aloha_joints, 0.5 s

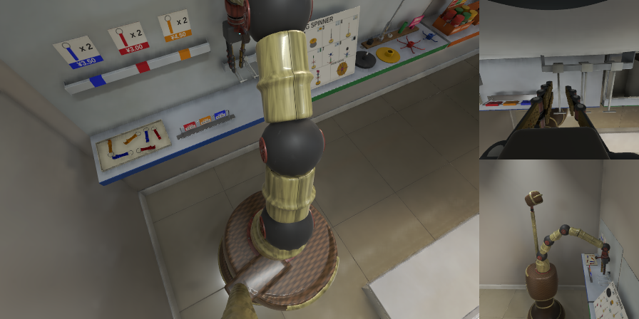R joints 27 28 15 73 0 63 -16, 643 -307 196, 1 0 -100, -20 -98 0, 28. Torso joints 154. Base. Camera 28 149 825, 35 -27 -89, -61 -79 0
[0.469, 0.487, 0.259, 1.274, 0.009, 1.107, -0.275, 0.22, 0.154, 0.000, 0.000, 0.000]

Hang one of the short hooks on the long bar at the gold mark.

[0.470, 0.512, 0.298, 1.294, 0.009, 1.021, -0.276, 0.22, 0.154, 0.000, 0.000, 0.000]
